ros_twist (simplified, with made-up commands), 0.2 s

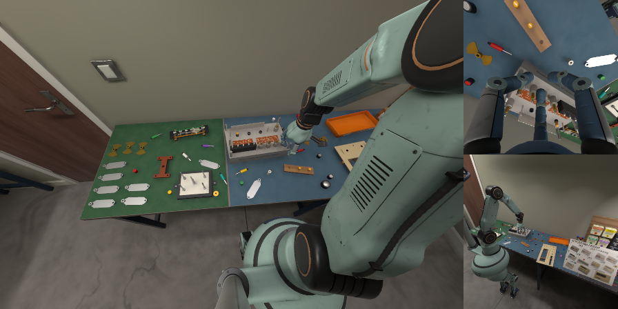R 373 -80 147, -1 1 -100, -20 98 1, 28, tips 0 -22 146, 19 11 146, -19 11 147. Base. Head -5 60. Camera 34 204 713, 50 -4 -87, -9 -100 0

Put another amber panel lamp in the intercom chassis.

twist: {linear: {x: -0.122, y: -0.190, z: -0.140}, angular: {x: 0.00, y: -0.02, z: 0.05}}
gripper: {position: 0.028}
thumb: {thumb_x: 0.000, thumb_y: 0.000, thumb_z: 0.000}
index: {index_x: 0.000, index_y: 0.000, index_z: 0.000}
middle: {middle_x: 0.000, middle_y: 0.000, middle_z: 0.000}
cmd_vel: {linear: {x: 0.000, y: 0.000}, angular: {z: 0.00}}
head: {pan: 0.00, tilt: 0.00}
